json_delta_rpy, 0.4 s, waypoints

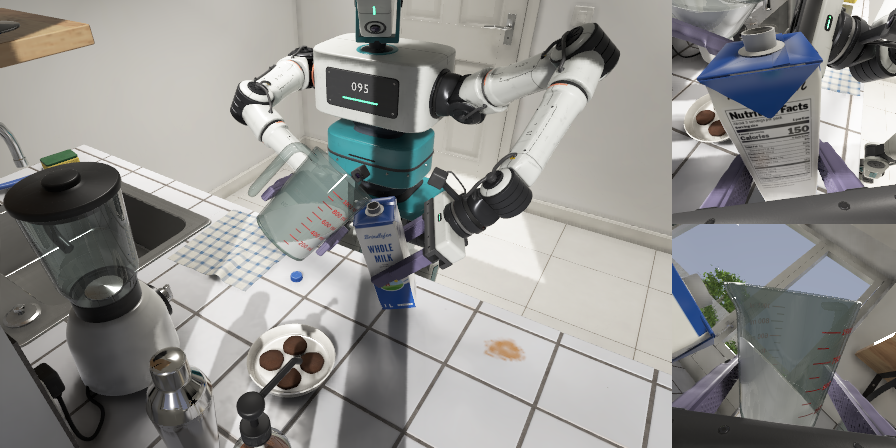R 643 191 277, 87 33 37, 5 -80 60, 108. L 507 268 128, 24 -69 -69, -89 -44 13, 66. Camera 1110 589 693, -67 -47 -57, -56 83 -2

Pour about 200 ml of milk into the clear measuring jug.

{"right": {"position": {"x": -0.2, "y": -0.4, "z": 1.7}, "rotation": {"roll": 0.2, "pitch": -0.2, "yaw": 0.6}, "grip": 0.79}, "left": {"position": {"x": -1.3, "y": -1.7, "z": 2.0}, "rotation": {"roll": 0.0, "pitch": -0.1, "yaw": -0.1}, "grip": 0.48}}
